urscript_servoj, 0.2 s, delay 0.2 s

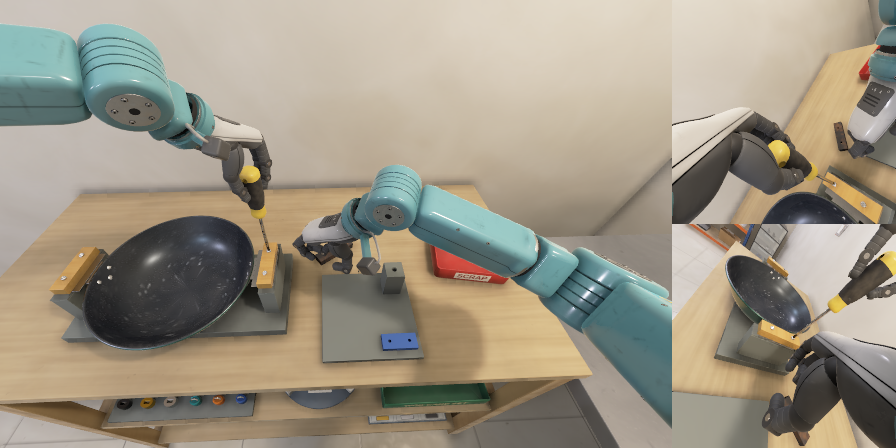R joints 62 24 -64 106 57 -71 9, 458 2 142, 0 0 -100, 48 88 0, 23, tips 16 21 106, 17 73 108, 6 44 74. L joints 126 39 -114 110 81 -52 51, 516 118 292, 0 0 -100, -90 43 0, 22, tips 16 -26 125, 24 -64 126, 6 -62 125. Torso joints 319. Base. Head -3 46. Camera 144 -4 576, 70 -4 -72, -5 -100 0
servoj([1.0899, 0.4225, -1.1084, 1.8441, 0.9866, -1.2328, 0.1525]) # right
rq_move(194) # right
set_thumb([0.016, 0.021, 0.106]) # right
set_index([0.017, 0.073, 0.108]) # right
set_middle([0.006, 0.044, 0.074]) # right
servoj([2.2026, 0.6887, -1.9882, 1.9276, 1.4191, -0.9081, 0.8926]) # left
rq_move(195) # left
set_thumb([0.016, -0.026, 0.125]) # left
set_index([0.024, -0.064, 0.126]) # left
set_middle([0.006, -0.062, 0.125]) # left
set_torso([0.319])
set_base([0.000, 0.000, 0.0000])
set_head([-0.0514, 0.7982])

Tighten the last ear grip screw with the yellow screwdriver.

servoj([1.0888, 0.4201, -1.1062, 1.8415, 0.9858, -1.2352, 0.1502]) # right
set_index([0.017, 0.074, 0.108]) # right
servoj([1.9026, 0.7404, -1.6601, 1.6681, 1.9104, -0.9886, -0.3022]) # left
rq_move(235) # left
set_thumb([0.018, -0.046, 0.119]) # left
set_index([0.022, -0.052, 0.122]) # left
set_middle([0.005, -0.055, 0.122]) # left
set_base([0.000, 0.000, 0.0001])
